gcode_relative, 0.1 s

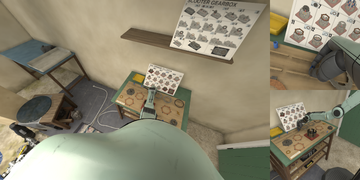R 727 122 42, 6 22 -97, 97 -24 0, 0, tips 20 42 149, 22 69 150, 8 52 84, -13 49 74. Base. Camera 52 19 986, 53 25 -81, 43 -90 0

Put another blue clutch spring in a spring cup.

G91 G1 X0.3 Y-0.2 Z1.9 A0.0 B0.0 C0.0 S0.1
M100 (middle) 0.0 0.1 -1.1
M100 (ring) 0.0 0.5 -1.8
